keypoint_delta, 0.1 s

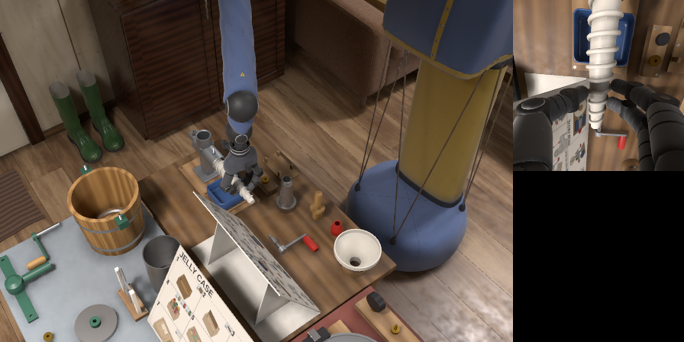R -92 1473 1200, -3 100 3, 80 1 60, 29, tips 0 -26 176, 15 27 178, -15 23 177. Base. Camera 1621, -2 76 65, 100 3 0

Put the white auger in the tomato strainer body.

R484500522512499509488499491t500530487i500476491m500477491 B500500500
